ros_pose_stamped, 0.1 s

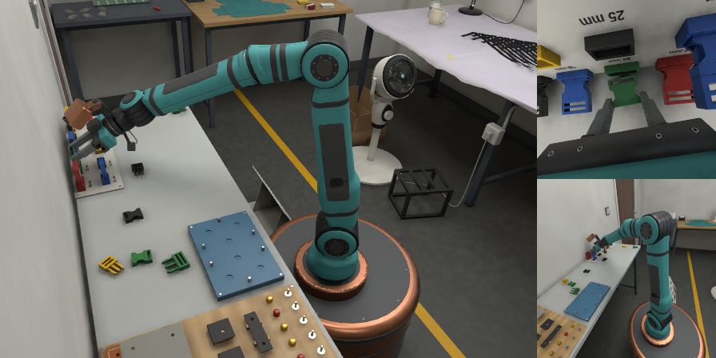R 581 -606 920, 77 -40 -49, 41 91 -10, 46. Base. Camera 1007 482 1632, -61 -51 -60, -66 75 4
pose: {position: {x: 0.5808, y: -0.6064, z: 0.9201}, orientation: {x: 0.158, y: 0.849, z: -0.147, w: 0.482}}
gripper: {position: 0.0459}
base: {forward: 0.0000, left: 0.0000, turn_left: 0.000}

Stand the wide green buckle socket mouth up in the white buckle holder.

pose: {position: {x: 0.5828, y: -0.6044, z: 0.9143}, orientation: {x: 0.154, y: 0.849, z: -0.148, w: 0.483}}
gripper: {position: 0.0362}
